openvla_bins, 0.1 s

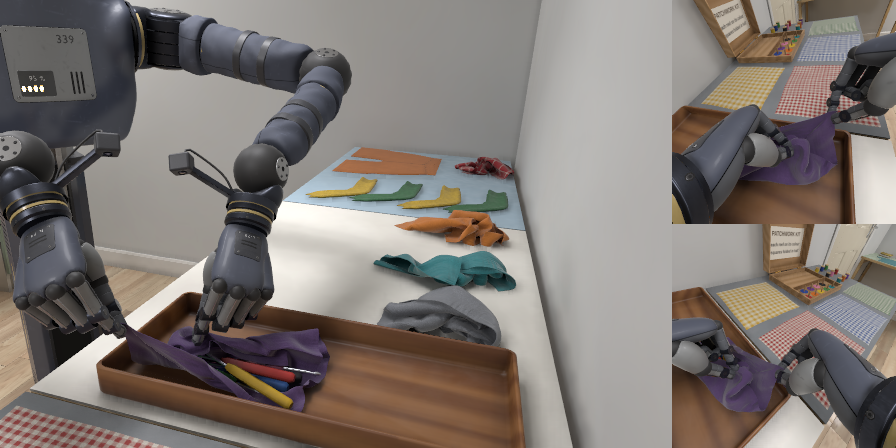R -246 114 553, 43 81 40, 24 32 -92, 0, tips 15 41 123, 17 53 124, 7 45 63, -10 42 56, -22 42 51. L -164 131 599, -43 88 18, -32 -33 89, 0, tips 15 -39 125, 17 -52 126, 6 -45 63, -10 -43 56, -22 -41 51. Base. Camera 401, 4 -94 -34

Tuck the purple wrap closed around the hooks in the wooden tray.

128 128 128 128 128 128 0 128 128 128 128 128 128 128 128 128 128 128 128 128 128 128 127 131 127 128 128 128 0 128 128 128 128 128 128 128 128 128 128 128 128 128 128 128 128 128 128
